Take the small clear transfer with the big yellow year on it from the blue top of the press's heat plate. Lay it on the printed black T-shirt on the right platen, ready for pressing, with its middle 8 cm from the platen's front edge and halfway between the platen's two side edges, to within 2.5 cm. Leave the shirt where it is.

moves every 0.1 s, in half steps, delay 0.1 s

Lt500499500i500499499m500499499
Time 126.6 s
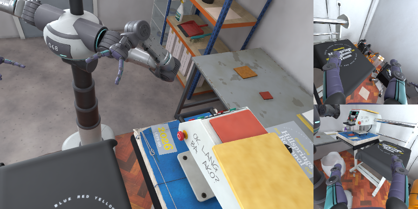C549 R382659403588520456459481411083t500450596i508549597m492549597e328624468 L475609364452530418413472541083t500550596i508451597m492451597e528639411

Lt500494500i500497499m500497499
Lt500486503
Lt500470504
Lt500465502
Lt500471498
Lt500482496
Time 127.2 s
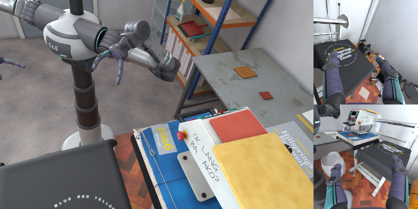C549 R382659403588520456459481411083t500450596i508549597m492549597e328624468 L475609364452530418413472541060t500519600i508448596m492448596e528639411

hold
Lt500496498
hold
hold
L504510502507502508500
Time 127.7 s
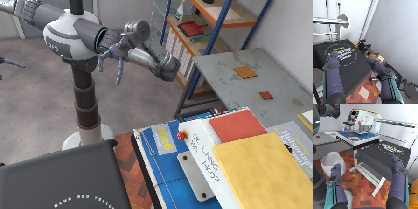C549 R382659403588520456459481411083t500450596i508549597m492549597e328624468 L475609364452530418413472541047t500506596i508448596m492448596e528639411

L508524502515504519500
L511540503523504528500
L514552504532504535500
L516562504539502540500
L517568506545498541500
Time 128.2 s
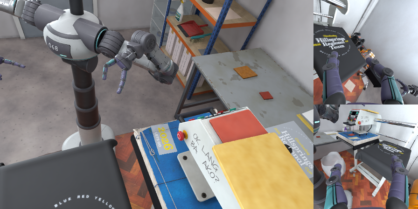C549 R382659403588520456459481411083t500450596i508549597m492549597e328624468 L477619365441534426424445535047t500506596i508448596m492448596e529647416

L517572509546494540500
L517572509547492538500
L519572510548488535500
L520574511548484532500
L524576514550480531500
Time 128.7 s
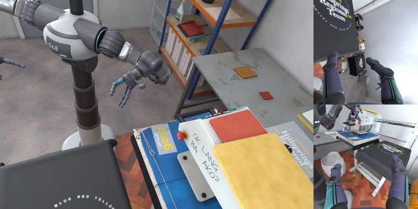C549 R382659403588520456459481411083t500450596i508549597m492549597e328624468 L482639368433540438451413497047t500506596i508448596m492448596e526661428

L530578515549474529500
L533580518549466525500
L538578518547460521500
L538566518537462516500e495480567
L535552517528464509500e518424580
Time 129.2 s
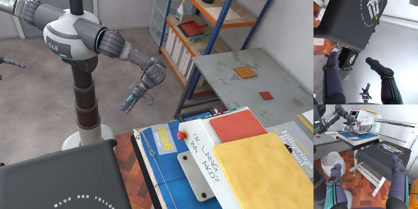C549 R382659403588520456459481411083t500450596i508549597m492549597e328624468 L491661372440551439483417447047t500506596i508448596m492448596e521668444

L534546515525466507500e528382574
L537546516521464504500e523364552
L542546517518460499500e512366530
L548546519517456497500e504382507
L550544519515456494500e500404493
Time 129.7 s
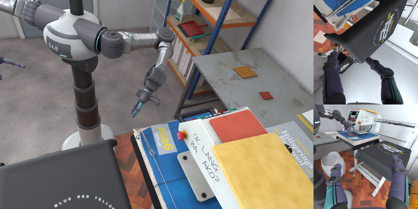C549 R382659403588520456459481411083t500450596i508549597m492549597e328624468 L502674377461563433509430430047t500506596i508448596m492448596e525639459

L550540519510460490500e498432489
L549536520509462488500e497468495
L548534523508462486500e496494505
L550530522505462481500e497504506
L550528519503464477500e500510507
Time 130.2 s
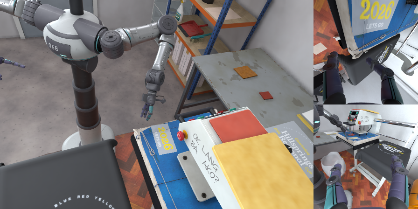C549 R382659403588520456459481411083t500450596i508549597m492549597e328624468 L517686383499572431529434431047t500506596i508448596m492448596e525624459

L549524518502468476500e500518504
L544522516504472475500e501524506
L533518513504478479500e501526502
L523512508501484486500e502520499
L514506504499492491500
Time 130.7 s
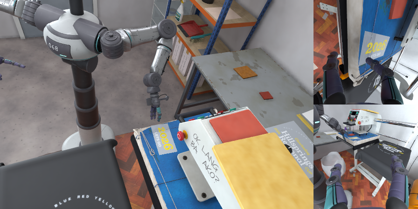C549 R382659403588520456459481411083t500450596i508549597m492549597e328624468 L528691387527571436531430436047t500506596i508448596m492448596e525629460

hold
hold
L504502486e509496476
L506508474502498499500e519496457
L506516471
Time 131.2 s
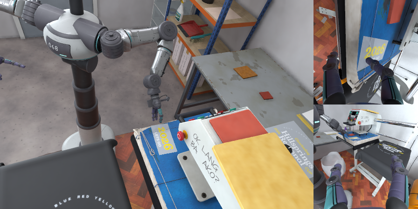C549 R382659403588520456459481411083t500450596i508549597m492549597e328624468 L529693385531571437531429436047t500506596i508448596m492448596e527630456

L507522475
L504522486
L501520495
L502516499
L499510503
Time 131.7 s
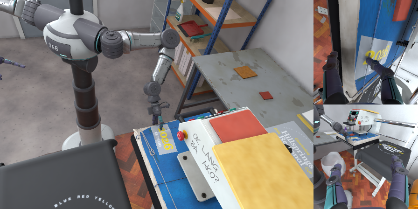C549 R382659403588520456459481411083t500450596i508549597m492549597e328624468 L530698381532571437531429436048t500507596i508448596m492448596e529634452

L498510508494500497500e494512510
L497508515485500495500e488520528
L496506521484500493500e484524532
L495504524483500491500t500492497e482522533
L495504524482498492500t500486494e481520536
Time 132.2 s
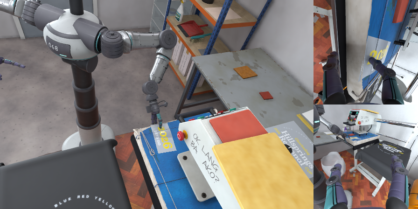C549 R382659403588520456459481411083t500450596i508549597m492549597e328624468 L529699385535562430527422444052t500511597i508448596m492448596e527638456

L494504522482500492500t500482490e487512521
L494502517482500492500t500479487e493506511
L496500514483500491500t500479485e497502506
L500498507488500495500t500497499e498502501
L499498503t500511508
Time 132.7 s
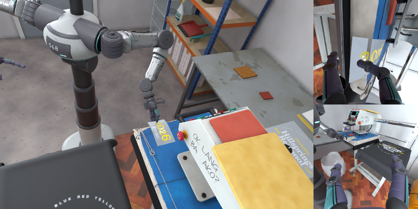C549 R382659403588520456460481411083t500450596i508549597m492549597e328624468 L528699389539547421520412458031t500490585i508448596m492448596e524641462

Lt500515511
Lt500512507
hold
hold
hold
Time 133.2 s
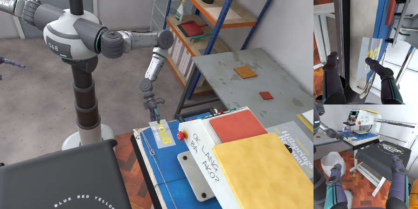C549 R382659403588520456459481411083t500450596i508549597m492549597e328624468 L528698389539546420521411459047t500506596i508448596m492448596e524641462

Li500502500m500502500
Li500506501m500506501
Li500514503m500514503
Li500528505m500528505
Li500528503m500528503
Li500528499m500528499
Li500525496m500525496
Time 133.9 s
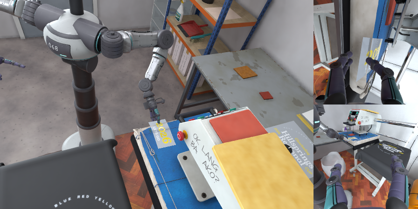C549 R382659403588520456459481411083t500450596i508549597m492549597e328624468 L528698389539546420521411459020t500506596i508475601m492475601e524641462

Li500517496m500517496
hold
hold
hold
R500494500 L500494500
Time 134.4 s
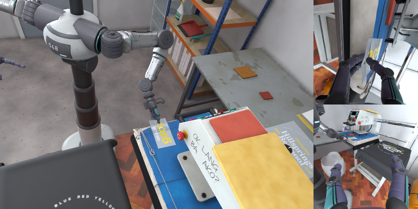C549 R382659403588520456459481411083t500450596i508549597m492549597e328624468 L528698389539546420521411459000t500506596i508495596m492495596e524641462

R500482500e500484500 L500484500e500484500
R500468500e500466500 L500468500e500470500
R500456500e501460502 L500456500e500458500
R500452500e500460504 L500452500e500454500
R500454500e499458503 L500454500e500456500
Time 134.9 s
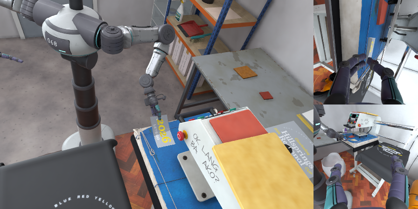C549 R382649403588520456459481411083t500450596i508549597m492549597e328615468 L528689389539546420521411459000t500506596i508496596m492496596e524631462

R501456502e500456500 L500456500e500458500
R500458500e500458500 L500458500e500460500
R500460500e500460500 L500462500e500462500
R500460500e500460500 L500460500e500460500
R500462500e500462500 L500462500e500462500
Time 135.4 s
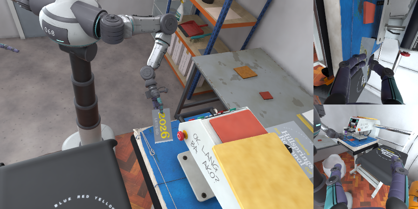C549 R382638403588520456459481411083t500450596i508549597m492549597e328604469 L528678389539546420521411459000t500506596i508496596m492496596e524620462

R500472500e498466497 L500472500e499472498
Re500480496 L500486500e497484499
Le498498501
hold
hold
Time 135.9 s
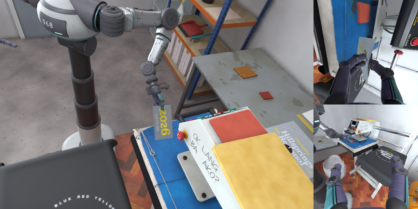C549 R382634403588520456459481411083t500450596i508549597m492549597e328599468 L528674389539546420521411459000t500506596i508496596m492496596e524616462

hold
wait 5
L487496489e514494476
L472492475503502501500e526490448
L455488461505510501500e532482431
L442484451505518501500e530484423
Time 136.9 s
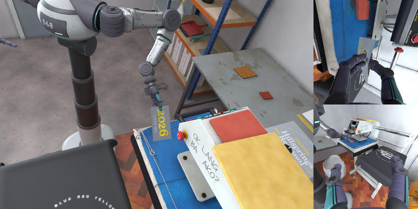C549 R382634403588520456459481411083t500450596i508549597m492549597e328599468 L524673385538547420520412457000t500506596i508496596m492496596e528614453

L428484440506528503500
L417484432508538502500
L414486432508542502500
L418490434508544502500
L423492438507546500500
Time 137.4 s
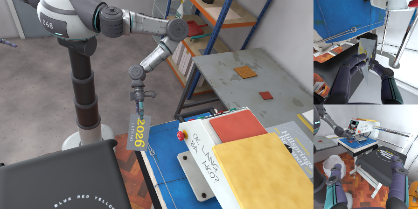C549 R382634403588520456459481411083t500450596i508549597m492549597e328599468 L503669368510554416507416447000t500506596i508496596m492496596e532613431

L425496442506546499500
L426500443504548500500
L424504444503550501500
L423508443500552500500
L422512441498554501500
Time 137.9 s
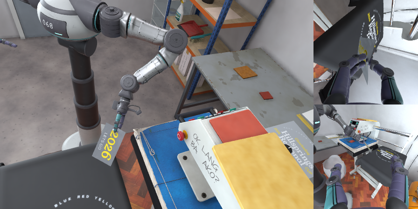C549 R382634403588520456459481411083t500450596i508549597m492549597e328599468 L483669353477557422484418445000t500506596i508496596m492496596e530614415

L419518440495554503500
L418524441493554504500
L436524456497542502500
L457520474498526501500
L466516480497520502500
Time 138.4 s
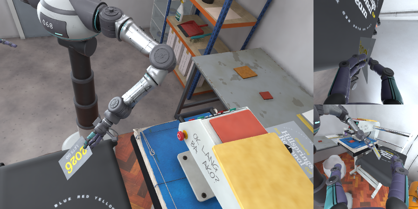C549 R382634403588520456459481411083t500450596i508549597m492549597e328599468 L462674338441554440462416461000t500506596i508496596m492496596e519617394

L468516481497518502500
L469516478498518504500
L463528475496518505500
L456546475494516506500
L464556486495514507500
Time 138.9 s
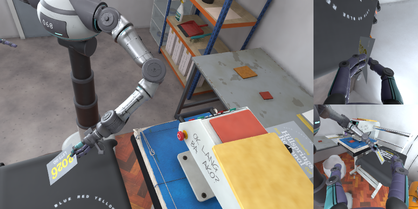C549 R382634403588520456459481411083t500450596i508549597m492549597e328599468 L450682332429550451458414472000t500506596i508496596m492496596e509638392

L485560502497508506500
L504554511498504504500
L516544516498502504500e486526515
L516538516e490516510
L513534511e490514506
